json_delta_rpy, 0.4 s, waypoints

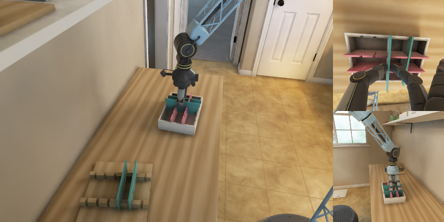R 629 -432 96, -2 -7 -100, -22 -97 7, 0, tips 0 -12 175, 30 127 155, 0 10 177, -30 126 155. Base. Camera 689 547 757, 1 -80 -60, -100 -3 2

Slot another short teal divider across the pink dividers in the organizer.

{"arm": {"position": {"x": -0.2, "y": -0.3, "z": -10.8}, "rotation": {"roll": -0.1, "pitch": 0.0, "yaw": 0.0}, "thumb": {"thumb_x": 0.0, "thumb_y": 16.7, "thumb_z": -8.0}, "index": {"index_x": 0.0, "index_y": -0.6, "index_z": 0.4}, "middle": {"middle_x": 0.0, "middle_y": -26.7, "middle_z": -14.0}, "ring": {"ring_x": 0.0, "ring_y": 0.1, "ring_z": -0.1}}, "base": {"forward": -0.1, "left": 0.0, "turn_left": 0.0}}
